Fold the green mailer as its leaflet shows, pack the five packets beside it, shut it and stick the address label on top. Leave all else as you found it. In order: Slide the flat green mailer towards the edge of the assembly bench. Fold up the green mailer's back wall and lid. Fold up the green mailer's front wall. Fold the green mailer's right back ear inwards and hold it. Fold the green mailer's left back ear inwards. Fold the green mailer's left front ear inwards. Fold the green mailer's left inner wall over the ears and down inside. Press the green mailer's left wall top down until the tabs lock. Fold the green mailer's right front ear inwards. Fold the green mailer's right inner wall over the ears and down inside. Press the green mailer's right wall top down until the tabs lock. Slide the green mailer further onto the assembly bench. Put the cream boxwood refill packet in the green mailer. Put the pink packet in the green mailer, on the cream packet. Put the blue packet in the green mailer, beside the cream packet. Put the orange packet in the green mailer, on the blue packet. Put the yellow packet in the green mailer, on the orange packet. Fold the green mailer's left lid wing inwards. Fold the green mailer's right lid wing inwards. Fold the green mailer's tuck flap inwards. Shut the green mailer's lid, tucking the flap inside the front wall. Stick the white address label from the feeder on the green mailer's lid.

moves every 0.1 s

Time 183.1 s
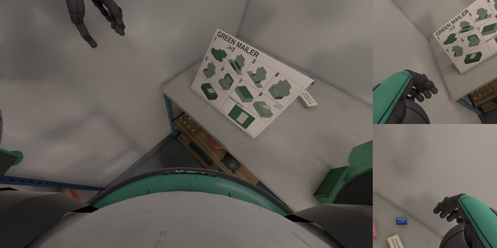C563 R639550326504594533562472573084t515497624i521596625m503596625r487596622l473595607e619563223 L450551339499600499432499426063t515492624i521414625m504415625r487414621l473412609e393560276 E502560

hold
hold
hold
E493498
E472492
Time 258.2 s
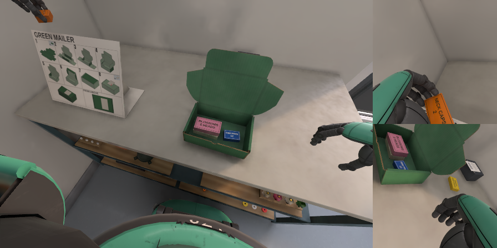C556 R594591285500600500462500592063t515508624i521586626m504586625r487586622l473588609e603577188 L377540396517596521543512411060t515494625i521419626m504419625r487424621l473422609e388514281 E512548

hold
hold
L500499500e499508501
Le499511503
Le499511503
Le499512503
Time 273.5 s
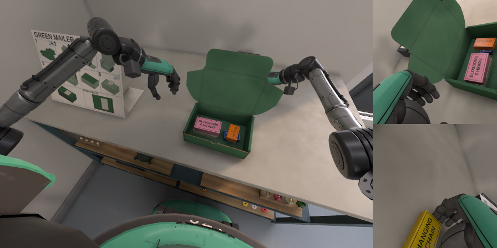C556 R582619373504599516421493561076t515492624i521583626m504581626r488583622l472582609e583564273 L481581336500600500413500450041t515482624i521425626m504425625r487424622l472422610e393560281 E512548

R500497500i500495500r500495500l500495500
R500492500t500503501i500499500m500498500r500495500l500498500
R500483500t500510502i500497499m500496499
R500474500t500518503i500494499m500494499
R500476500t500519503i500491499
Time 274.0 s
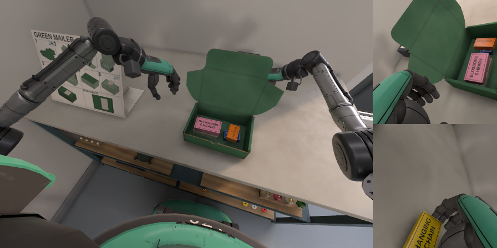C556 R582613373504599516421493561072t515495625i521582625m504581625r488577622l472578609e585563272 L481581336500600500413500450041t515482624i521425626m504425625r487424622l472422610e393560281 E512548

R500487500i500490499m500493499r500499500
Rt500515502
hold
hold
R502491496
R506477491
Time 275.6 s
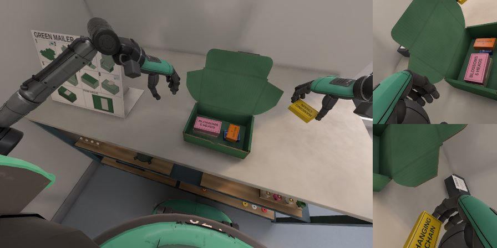C556 R596590324511598515451492587071t515496625i521582625m504581626r488576622l472578609e614571218 L481581336500600500413500450041t515482624i521425626m504425625r487424622l472422610e393560281 E512548

R462498454498520500500
R453501466498522500500
R446503486499523501500
R441505507500523501500e476531544
R438506514500522500500
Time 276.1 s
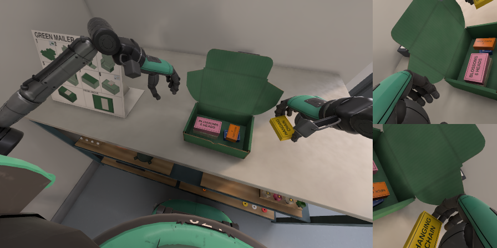C556 R572591311515599509488493599071t515496625i521582625m504581626r488576622l472578609e609578216 L481581336500600501413500450041t515482624i521425626m504425625r487424622l472422610e393560282 E512548

R435506507500521500500
R441511504500519500500
R452520508500517500500
R469528511500513500500
R484530510500508500500
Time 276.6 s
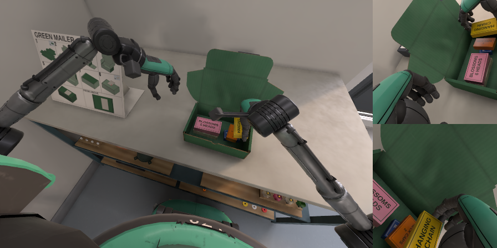C556 R546598315516599504519493598071t515496625i521582625m504581626r488576622l472578609e588591237 L481581336500600501413500450041t515482624i521425626m504425625r487424622l472422610e393560281 E512548

R494525507500504500500
R498518503t499513502 L500499500
R500510500t500506501i500495500m500497500
Rt500499500i500501500m500501500
R500501499r500501500l500501500
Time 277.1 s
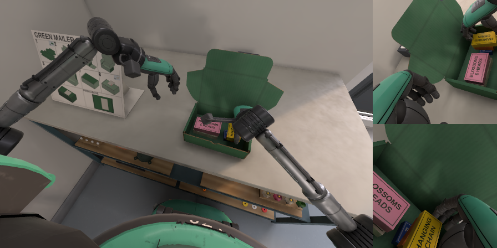C556 R544608317517599503525493597073t515494625i521582625m504582626r488576622l472578609e586593235 L481581336500600501413500450041t515482624i521425626m504425625r487424622l472422610e393560281 E512548

Rt500499500i500502500m500502500r500502500l500502500
Rt500499500i500502500m500502500r500503500l500503500
Rt500498500i500503500m500503500r500504500l500504500
Rt500498499i500503500m500503500r500504500l500504500
Ri500506500m500506500r500506500l500505500
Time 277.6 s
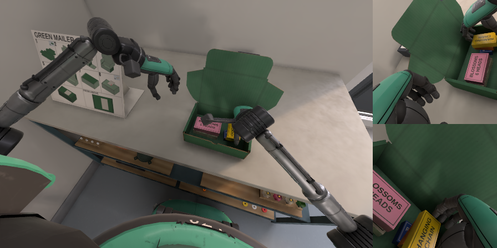C556 R544608317517599503524493597079t515492624i521586625m504586626r488580622l472583609e586593235 L481581336500600500413500450041t515482624i521425626m504425625r487424622l472422610e393560281 E512548

Ri500510500m500510500r500510500l501506500
Ri500509500m500510499r500514500l500513497
Rt500501501i500506500r500513500l500511496
Rt500503501
R500493500t500504501
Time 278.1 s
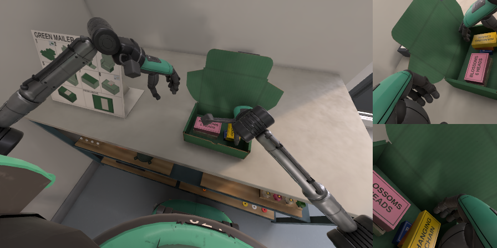C556 R544608317517599503524493597090t515492624i521597625m504597625r488597622l472596606e586593235 L481581336500600500413500450041t515482624i521425626m504425625r487424622l472422610e393560281 E512548

R500484500t500505500
R500484500
R500492500
hold
R500499500
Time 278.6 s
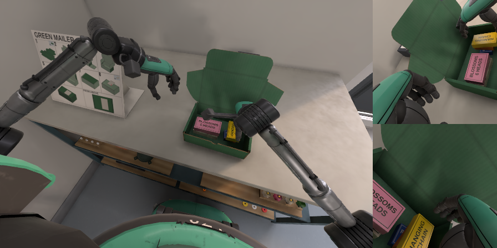C556 R544603317517599503524493597085t515497624i521597625m504597625r488597622l472597605e585593237 L481581336500600500413500450041t515482624i521425626m504425625r487424622l472422610e393560281 E512548

hold
E490499
E467496
E441492
E429491
E439492
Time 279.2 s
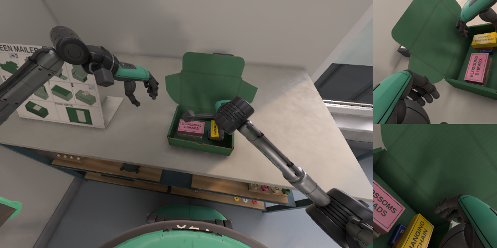C555 R527603324516599506506493600085t515497624i521597625m504597625r488597622l472597605e582593253 L462581330500600500424500435041t515482624i521425626m504425625r487424622l472422610e385561261 E501547

hold
hold
hold
hold
hold
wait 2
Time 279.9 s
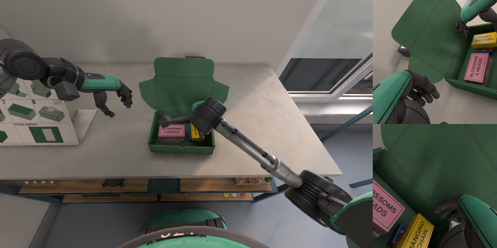C554 R514604326515599508493493600085t515497624i521597625m504597625r488597622l472597605e578593263 L449581324500600500433500426041t515482624i521425626m504425625r487424622l472422610e382561245 E494546

R501485500t500507500i500494500m500494500r500496500l500485504
R503470500500499501500t500512500i500489500m500488500r500490500
R509466498500493506500t500513500i500488500m500487500r500489500e511493505
R517472497499486512500t500513500i500488500m500488500r500489500l501494500
R524479500499481517500t500512500i500488500m500489500r500489500l500495500
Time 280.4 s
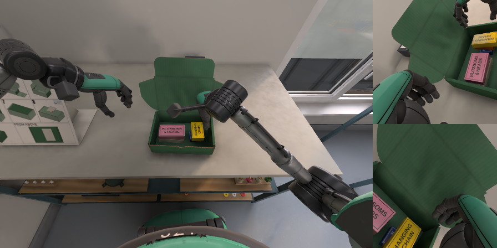C554 R517592325506599509484492598059t515510624i521584625m504583625r488586622l472582609e583591263 L449581324500600500433500426041t515482624i521425626m504425625r487424622l472422610e382561245 E494546

R526483504499479519500t500510500i500495500m500498500r500493500l500498500 L501498500500499499500
R528486500499478520500t500499500m500499500r500499500l500498500 L503495505498495495500
R528485494499479521500t500501500i500498500m500497500r500496500l500498500e530494458 L504490511497491489500
R528481498499488521500t501511498i500491499 L507484516497486483500
R527477507498498521500t500501500i500498500m500499500r500498500l500499500 L508481519496482480500
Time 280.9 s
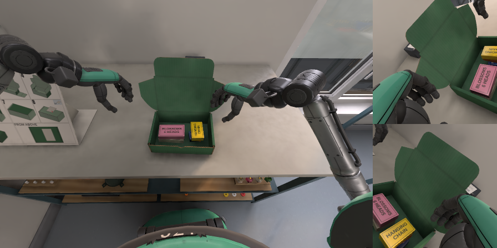C554 R530583325469595503456482588042t515519624i521575625m504576625r488577622l472578609e599588245 L451577328514599498443506418041t515482624i521425626m504425625r487424622l472422610e383562247 E494546

R524472522496508521500t500505500i500497500m500498500r500498500 L509480520495480478500
R521469534494516521500t499495501i500503500m500499500 L509480521495480477500
R519466540493520521500 L509481521496480477500
R517467541493521520500 L510482521496480478500
R506472541494520517500 L511483524495481479500
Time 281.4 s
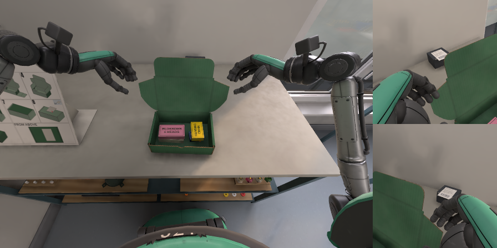C554 R540566341437577508488479597041t515519624i521575625m504575625r488575622l472578609e595589252 L458567339553585501480514403041t515482624i521425626m504425625r487424622l472422610e387567249 E494546

R492479539495518511500 L511486530493483480500
R470489527498513496500 L509496539490488483500
R453496514502508481500 L507507545487494485500
R443499504504504472500 L501520541482500484500
R441500500504503471500t500503500i500498500m500498500r500496500l500497500 L496528531479505482500
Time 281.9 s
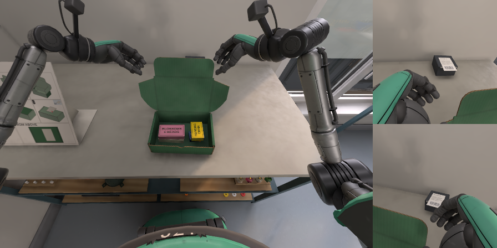C554 R524560354450584519505481598042t515519624i521575625m504575625r488575622l472578609e588583271 L462566358577564495498494400041t515482624i521425626m504425625r487424622l472422610e399571263 E494546

R439501498504502475500t500505500i500496500m500496500r500495500l500495500 L495535521480507480500
R439502497505502480500m500496500 L497537513484507480500
R448501497504501485500t500501500i500501500m500501500 L500534504490505482500
R462501497503500490500t501508499i500497500m500499500r500496500l500496500 L502526497495503485500
R480501497t500502500i500499500m500498500l500498500 L502515495498501491500
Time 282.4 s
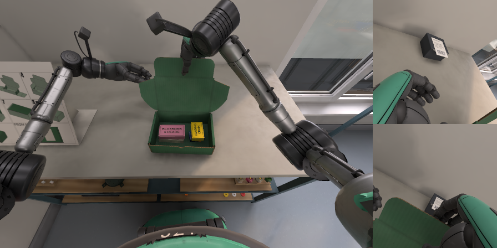C554 R498562353481595526500474596034t515524624i521573625m504573625r488570622l472572609e570575288 L462582363591532472481472406041t515482624i521425626m504425625r487424622l472422610e411574270 E494546

R494502497501500499500t500504500i500496500m500496500r500494500l500495500
Rt500503500i500496500m500496500r500494500l500495500
Rt500504500m500496500r500494499l500495500
Rt500504500i500496500m500496500r500494499l500495500 L500500500
Rt500503500i500496500m500496500r500494500l500495500 Lt499500500
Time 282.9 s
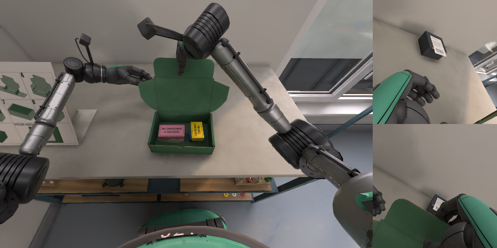C554 R496562353482595527500473596022t515530624i521567625m504566625r488561621l472565609e568575289 L462583363592529472480472406041t515482624i521425626m504425625r487424622l472422610e411575269 E494546

Rt500503500i500496500m500496500l500495500
Rt500504500i500496500m500496500r500495500l500494500
Ri500496500m500496500r500494500l501494500
Rt499504500i500496500m500496500r500494500l501494500
Rt499504500i500496500m500496500l501495500
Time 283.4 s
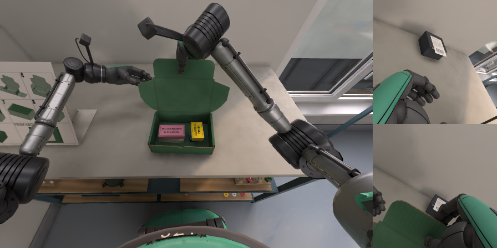C554 R496562353482595527500473596012t516534624i521561625m504561625r487554622l472557609e568575289 L462583363592529472480472406041t515481624i521425626m504425625r487424622l472422610e411575269 E494546

Rt500504500i500496500m500496500
Rt500504500i500496500m500495500
Rt500499500i500496500m500495500
Rt500499500i500495500m500495500
Ri500495500m500496500l500500499
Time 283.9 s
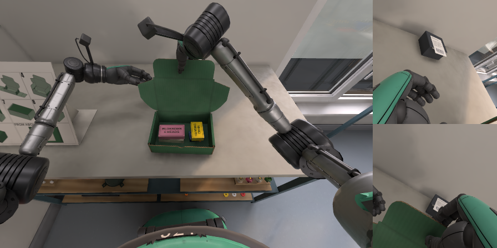C554 R496562353482595527500473596003t515536625i521555625m504553625r487551622l473554610e568575289 L462583363592529472480472406041t515481624i521425626m504425625r487424622l472422610e411575269 E494546

Rt501509497i500497498m500499499r500498499l500499499
Rt503527489i499489495m500496497r501496498
Rt505541478i498482490m500492494r501495497
Rt506542475i498479489m501489494r501494497l501498500
Ri498478488
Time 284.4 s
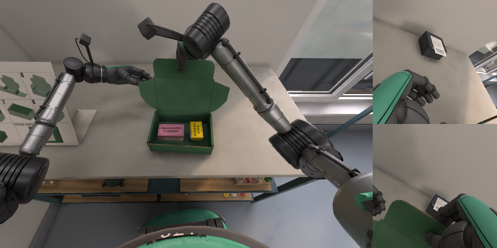C554 R496563353482595526500473596000t516540623i522553625m504552624r488551621l473554609e568575289 L462583363592529472480472406041t515481624i521425626m504425625r487424622l472422610e411575269 E494546

Rt505539476l501498499 Lt501500500
Ri498477488l501497499 L501498495
L504496485
L506495478501498501500e485510478
L508494475502495502500
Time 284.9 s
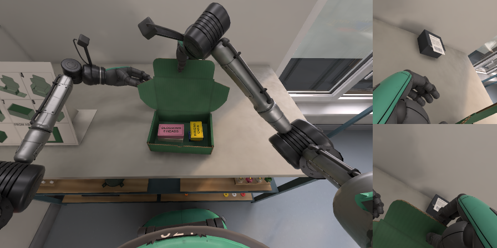C554 R496562353482595526500473596000t516540623i521553625m506552624r487550621l473553609e568575288 L464582358592530473482473406040t515480624i521425626m504425625r487424622l472422610e408578264 E494546

L512493475503492502500
L517494478504490502500t501504501
Ri498479489r501492496l502495498 L522495484503491501500t501506501
L526497490502495500500t502507501
L527498496501498500500t501500501i500505500m500505500r500505500l500504500
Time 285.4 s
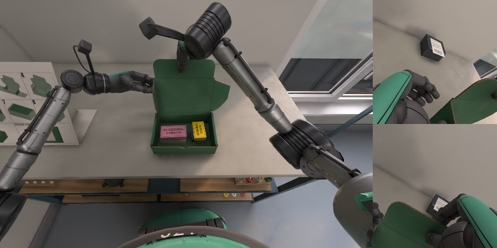C554 R497562353482595526499473596000t515540623i522553625m506552624r487551622l472554609e569575289 L472579349593533488496477403040t514480624i521425626m504425625r487424622l472422610e402583252 E494546

L525498500
L519498503t501494500i500506500m500505500r500506500l500508500
L513499503t501500500i500506500m500505500r500505500l500504500
L507500503i500506500m500509500r500509500l500508500
L503500502i500506500m500505500r500505500
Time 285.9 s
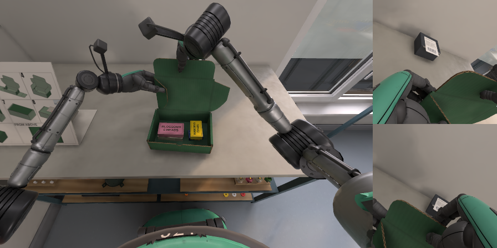C554 R496562353482595526500473596000t516540623i522553625m506551624r487550621l473551608e568575289 L480579350594533488496478403031t514479625i521434626m504434625r487433622l472430610e405584255 E494546

Li500506500m500505500r500505500l500505500
Lt502490498i500504498m500501499r500501499l500506500
Lt503472493i500511496m500506498r500504499l500503499
Rm499489493r502493497l502498499 Lt505458484i499518492m500510496r501506498l501504499
Lt505461482i499521491m500511495l501505499
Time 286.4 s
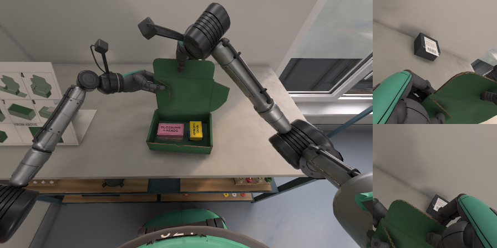C554 R496562353482595526500473596000t516540623i522553625m507551624r487549621l473552608e568575289 L481579350593534489496478403004t516460621i521443624m504440624r488438621l472437609e406584255 E494546

L500499499t503473486i499523489m501514494l500502500
Rm496488493l501499500 L500499498i499524489m501514494r500504499
L500499497m501514494l500502500
Lt502479490i499517493m500511495
L499499499t501486494i499513495m500507497r500501500
